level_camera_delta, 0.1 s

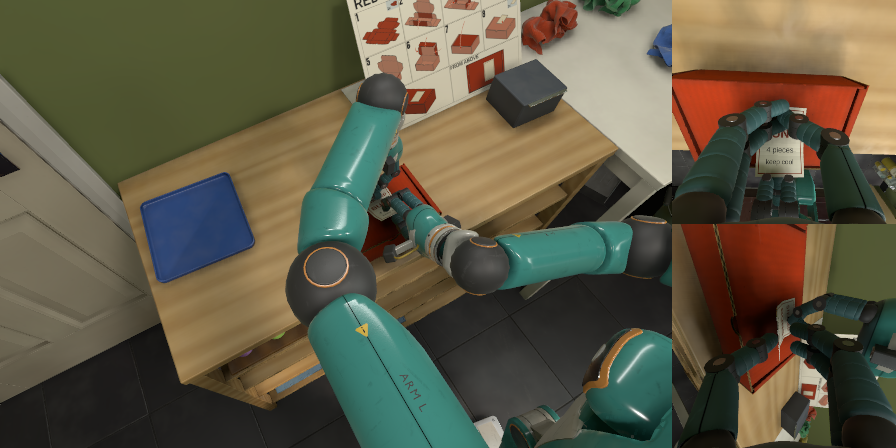R 77 625 363, -36 61 71, -32 -79 52, 13, tips 0 -15 145, 12 14 146, -12 14 146. L 45 651 432, 0 100 1, 89 0 46, 0, tips 0 2 144, 12 -3 145, -12 -2 145. Base. Camera 1531, -4 88 48, 100 5 0

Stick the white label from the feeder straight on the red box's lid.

R500500499500500500499t500500500i500500500m500500500 L499508498499500500500t500492496i500507497m500507497 B500500500
